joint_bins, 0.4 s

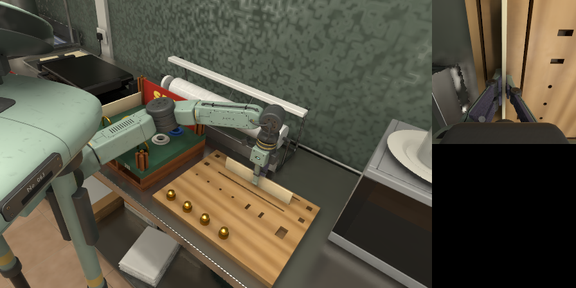R joints 30 100 81 70 -97 -102 16, 475 -558 46, 0 0 -100, -88 47 0, 5. Torso joints 616. Base. Camera -261 -468 704, 80 7 -59, 17 -98 11

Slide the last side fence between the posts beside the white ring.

126 142 116 124 119 112 124 0 128 128 128 128
